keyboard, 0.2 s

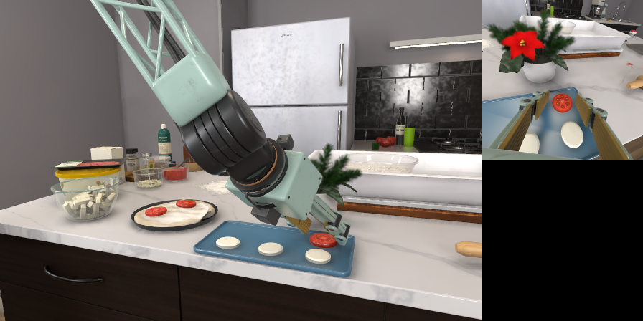R 155 248 621, 53 63 57, 74 0 -68, 72. Base. Camera 286, 0 17 99, 100 2 0

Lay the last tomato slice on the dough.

> f6
